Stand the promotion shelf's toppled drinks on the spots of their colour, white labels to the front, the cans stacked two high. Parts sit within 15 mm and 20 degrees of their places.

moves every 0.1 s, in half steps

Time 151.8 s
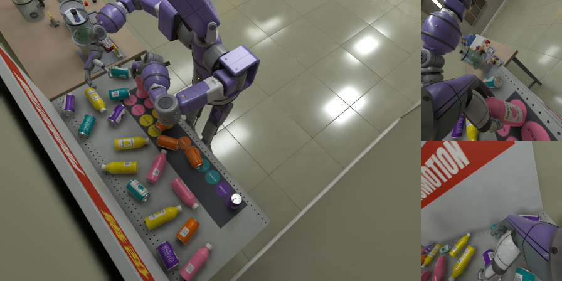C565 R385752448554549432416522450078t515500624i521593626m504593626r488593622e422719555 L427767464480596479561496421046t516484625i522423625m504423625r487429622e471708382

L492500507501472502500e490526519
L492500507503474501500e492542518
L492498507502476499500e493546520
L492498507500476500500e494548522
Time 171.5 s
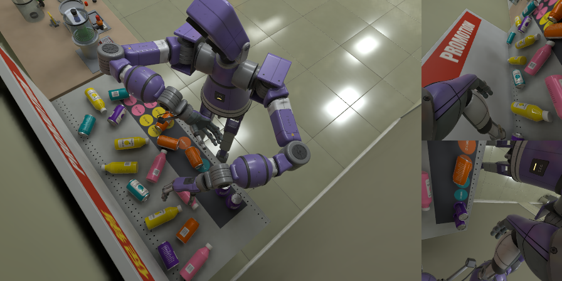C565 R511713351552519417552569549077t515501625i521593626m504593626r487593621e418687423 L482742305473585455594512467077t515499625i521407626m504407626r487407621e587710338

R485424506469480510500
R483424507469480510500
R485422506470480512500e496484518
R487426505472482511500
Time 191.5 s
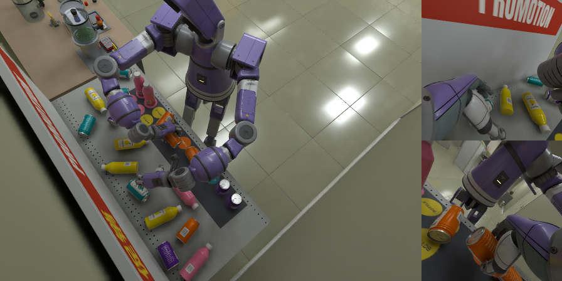C565 R469777389525597499575481563051t515511625i521578625m504578626r487575621e406712430 L451758338476579556591499541077t515500625i521407626m504407625r488407622e544720364

R505502497525526495500
R507502496525526495500
R508502498524526494500
R506500499524528494500
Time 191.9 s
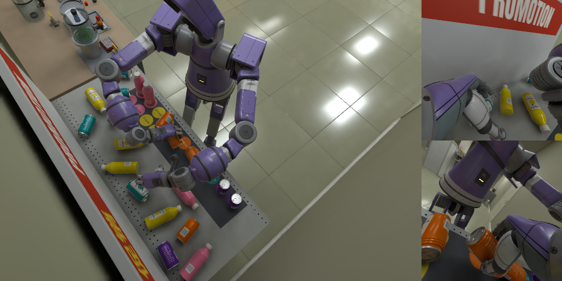C565 R471778388530595512585468542051t515511625i521578625m504578626r487575621e406715430 L451758338476579556591499541077t515500625i521407626m504407625r488407622e544720364

R505500497525528495500
R505502497525526495500
R505502497524526494500
R506502499524528494500
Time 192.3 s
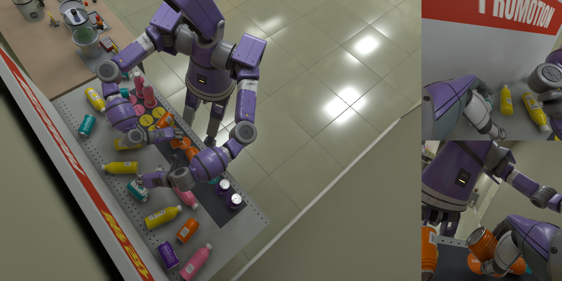C565 R472778388538590522589458517051t515511625i521578625m504578626r487575621e406719431 L451758338476579556591499541077t515500625i521407626m504407625r488407622e544720364

R506502499524528494500
R506502499525526495500e495508507
R506502499525526495500
R506502499526526493500
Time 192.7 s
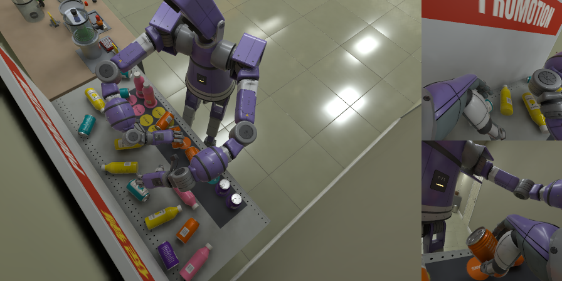C565 R474778388546584529589454493051t515511625i521578625m504578626r487575621e404721434 L451758338476579556591499541077t515500625i521407626m504407625r488407622e544720364

R504504500526526493500
R504502500524526494500
R504502500524526494500
R507504501527526494500
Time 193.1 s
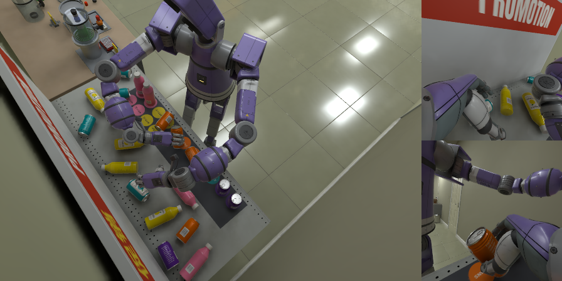C565 R476779388558574534581453464051t514511625i521578625m504578626r487575621e402724438 L451758338476579556591499541077t515500625i521407626m504407625r488407622e544720364

R505502502527524494500
R505502502524524494500
R505502502522524495500
R505504502522524495500
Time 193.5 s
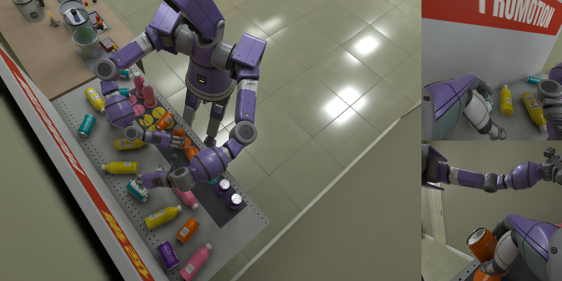C565 R477779389568564536570459441051t514511624i521578625m504578626r487575621e400726442 L451758338476579556591499541077t515500625i521407626m504407625r488407622e544720364

R505502502522522495500
R505502502522520495500
R505504502521520493500
R504504503519520494500t502531494i500485498m501487496
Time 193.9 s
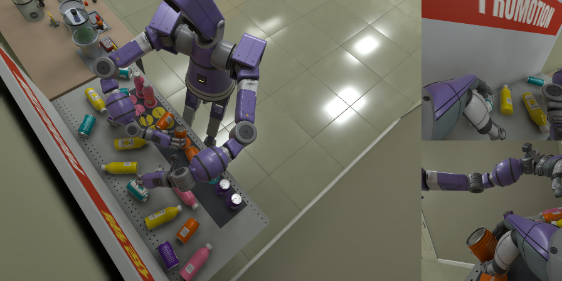C565 R479780389575556534559466426051t514511624i521578625m504578626r487575621e398727445 L451758338476579556591499541077t515500625i521407626m504407625r488407622e544720364

R504502503518518495500
R504502503518516495500
R504504503518516495500
R504504503516516496500
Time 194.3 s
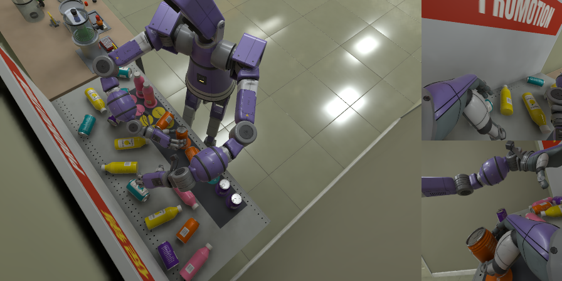C565 R480780389583547530545476414051t514511624i521578626m504578625r487575621e397728449 L451758338476579556591499541077t515500625i521407626m504407625r488407622e544720364

R504504503514514497500
R504504503514512497500
R504504503514512497500
R504504503511510496500
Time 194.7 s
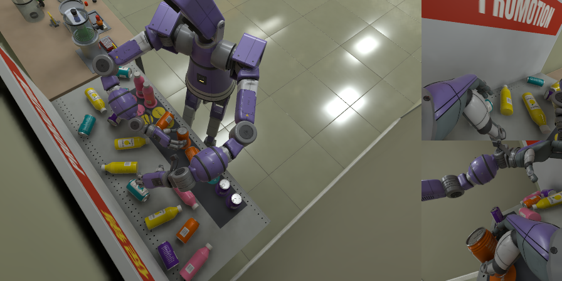C565 R481781389587542527535485408051t514511624i521578626m504578625r487575621e396729451 L451758338476579556591499541077t515500625i521407626m504407625r488407622e544720364

R504504503511510496500t503531494i500485497
R503504501511510496500
R501504502510508497500
R502506503508506498500
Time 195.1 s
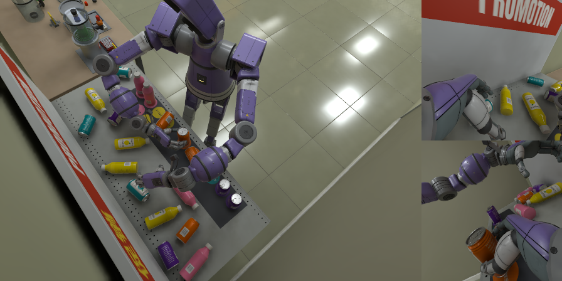C565 R482782390590537524529492405051t515511625i521578626m504577625r487575621e396731453 L451758338476579556591499541077t515500625i521407626m504407625r488407622e544720364

R501510502508506498500
R501514502506506499500
R500516500
R500516500
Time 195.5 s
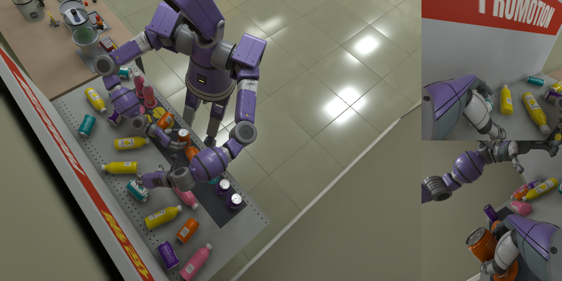C565 R482785390591535522525496403051t515511625i521578626m504577625r487575621e396732454 L451758338476579556591499541077t515500625i521407626m504407625r488407622e544720364

R500514500
R500510500
R500504500
hold
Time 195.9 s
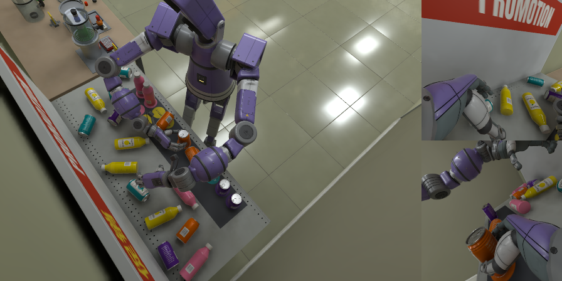C565 R482788390591535522525496403051t515511625i521578626m504577625r487575621e397734453 L451758338476579556591499541077t515500625i521407626m504407625r488407622e544720364

hold
R500502500500498500500t501516498i500492499m500493498r500499500 L504498486498494501500
Rt499500500i500499500m500500501r500501500 L509496472496486500500
R500500500500498500500t499499500i500501500m500501500 L515494457491478500500
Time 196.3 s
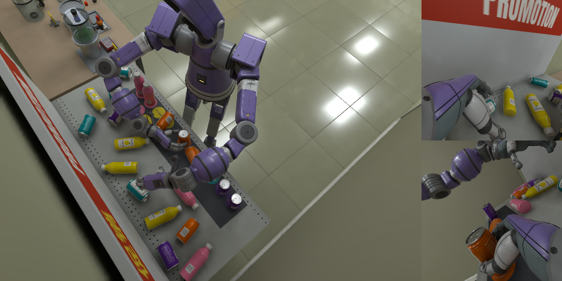C565 R482788390591535523526496403053t516510625i521578626m504578626r487575621e397734453 L451758334473580554589500545077t515500625i521407626m504407625r488407622e545720363

R500500500t499499500i500502500m500502500r500502500 L517494449488474500500
Rt500499500i500502500m500502500r500503500 L519494448488474500500
R497500499 L516494455491478500500
R489496497500502500500t500494500i500507500m500507500r500510500 L512496464493482499500e512486498
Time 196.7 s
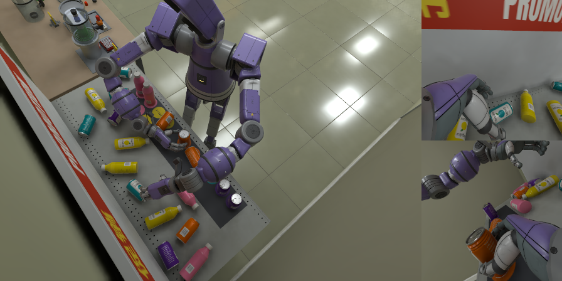C565 R482788390591535523526496404057t515509625i521581626m504580626r487577621e397734453 L454757324465583543580504559077t515500625i521407626m504407625r488407622e550718363

R478490494t500490500i500512500m500512500r500515500 L509498472496486500500e510486497
R463480491497500499500t500492500i500511500m500512500r500514500 L505498484e506494499
R455476486494496501500 L501500497498498501500e502500499
R467476482484488504500
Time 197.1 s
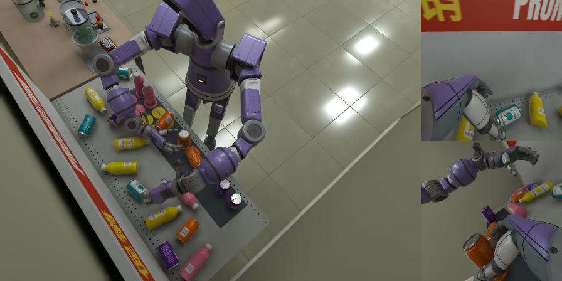C565 R475784388591536523526494404078t515500625i521593626m504593626r487593622e395730454 L456756319461584537575506566077t515500625i521407626m504407625r488407622e552716362

R486478483474480507500t500501500
R500482484472478507500
R505482484470478508500
R508486486471478509500
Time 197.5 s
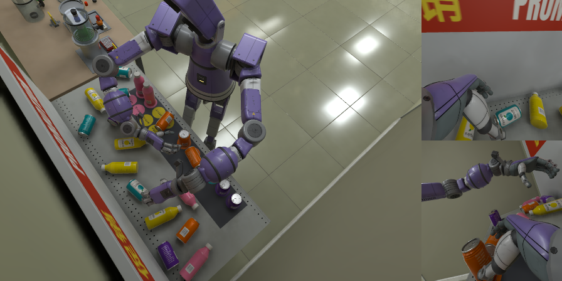C565 R473780385584546528542477412078t515500625i521593626m504594626r487594622e397728449 L456756319461584537575506566077t515500625i521407626m504407625r488407622e552716363

R510486485470478508500
R513486486472476507500
R513488486472476507500
R511488487472478507500
